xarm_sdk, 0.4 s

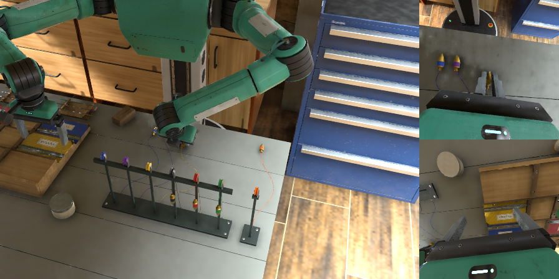R 668 -184 139, 0 0 -100, 0 -100 0, 110. L 472 163 17, -50 6 -86, 12 99 0, 14. Camera 1404 437 957, -71 -14 -69, -22 98 2
right.set_servo_cartesian([668.2, -183.7, 139.2, 180.0, 0.1, 0.0])
right.set_gripper_position(850)
left.set_servo_cartesian([471.8, 162.7, 16.5, 179.8, -30.2, 173.3])
left.set_gripper_position(105)

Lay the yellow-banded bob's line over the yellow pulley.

left.set_servo_cartesian([474.1, 163.2, 24.8, 180.9, -30.3, 171.2])
left.set_gripper_position(0)
